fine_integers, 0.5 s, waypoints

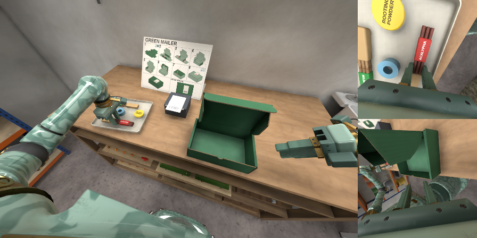R 403 -223 972, 0 71 -70, 2 -70 -71, 30. L 447 445 820, 0 0 -100, -100 -9 0, 22. Base. Head 17 50. Camera 170 23 1297, 61 19 -77, 29 -96 0
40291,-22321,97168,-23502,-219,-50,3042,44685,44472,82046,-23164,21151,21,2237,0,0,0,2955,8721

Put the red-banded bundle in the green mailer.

40297,-22306,97182,-23501,-220,-52,2986,44168,40515,92061,-23083,21183,-95,1647,5,13,0,2946,8721
